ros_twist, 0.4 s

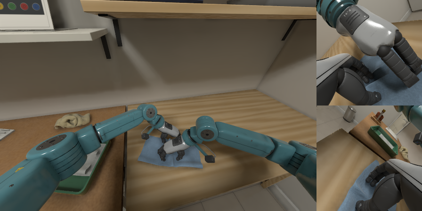R 414 -122 19, 0 2 -100, 24 97 2, 47, tips 15 16 124, 21 77 125, 4 78 125. L 490 -142 19, -1 -2 -100, 23 97 -2, 33, tips 15 -23 125, 21 -71 125, 4 -71 125. Base. Head -12 38. Camera 202 -18 501, 77 -16 -62, -21 -98 0

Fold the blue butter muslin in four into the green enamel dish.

right_twist: {linear: {x: 0.004, y: 0.016, z: 0.008}, angular: {x: -0.03, y: -0.01, z: -0.30}}
right_gripper: {position: 0.046}
right_thumb: {thumb_x: 0.000, thumb_y: 0.000, thumb_z: 0.000}
right_index: {index_x: 0.000, index_y: 0.000, index_z: 0.000}
right_middle: {middle_x: 0.000, middle_y: 0.000, middle_z: 0.000}
left_twist: {linear: {x: -0.006, y: -0.005, z: 0.006}, angular: {x: 0.04, y: -0.03, z: -0.31}}
left_gripper: {position: 0.033}
left_thumb: {thumb_x: 0.000, thumb_y: 0.000, thumb_z: 0.000}
left_index: {index_x: 0.000, index_y: 0.000, index_z: 0.000}
left_middle: {middle_x: 0.000, middle_y: 0.000, middle_z: 0.000}
cmd_vel: {linear: {x: 0.000, y: 0.000}, angular: {z: 0.000}}
head: {pan: 0.00, tilt: 0.00}
